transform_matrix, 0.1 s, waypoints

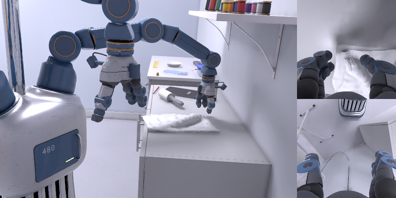R 490 -80 1120, 0 0 -100, 0 100 0, 115, tips 0 -72 116, 15 70 117, -15 70 117. L 418 654 916, 0 1 -100, 72 -70 -1, 57, tips 0 40 116, 15 -39 117, -16 -39 117. Camera 891 -589 1336, -51 81 -29, 84 55 5
right matrix: -1.000 0.001 -0.001 0.490 0.001 1.000 0.000 -0.080 0.001 0.000 -1.000 1.120; gripper: 0.115; thumb: 0.000 -0.072 0.116; index: 0.015 0.070 0.117; middle: -0.015 0.070 0.117
left matrix: 0.698 0.716 0.001 0.418 0.716 -0.698 0.011 0.654 0.009 -0.006 -1.000 0.916; gripper: 0.057; thumb: 0.000 0.040 0.116; index: 0.015 -0.039 0.117; middle: -0.016 -0.039 0.117

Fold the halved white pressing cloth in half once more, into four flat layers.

right matrix: -1.000 0.001 -0.001 0.489 0.001 1.000 0.000 -0.080 0.001 0.000 -1.000 1.121
left matrix: 0.701 0.713 0.008 0.407 0.713 -0.701 -0.003 0.646 0.003 0.008 -1.000 0.925; gripper: 0.056; index: 0.015 -0.039 0.118; middle: -0.016 -0.039 0.118
